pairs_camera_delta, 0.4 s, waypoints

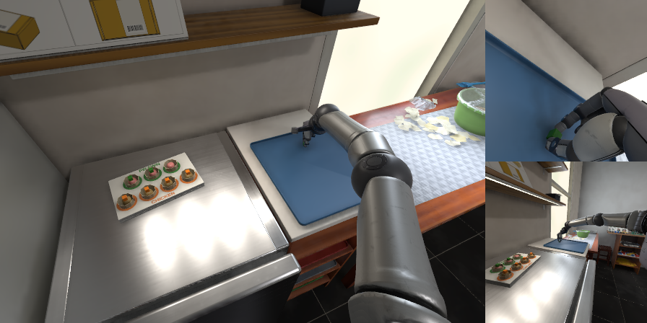R 228 -71 840, 0 71 71, 3 -71 71, 3, tips 13 28 104, 13 49 106, 5 37 59, -8 34 52. Base. Camera 562, 0 -71 -71

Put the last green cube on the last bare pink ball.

position x=-36 y=-33 z=-47 grip=-2 thumb thumb_x=+0 thumb_y=+4 thumb_z=-1 index index_x=+0 index_y=-3 index_z=-1 middle middle_x=+0 middle_y=+0 middle_z=+0 ring ring_x=+0 ring_y=+0 ring_z=+0 | base forward=+0 left=+0 turn_left=+0.0
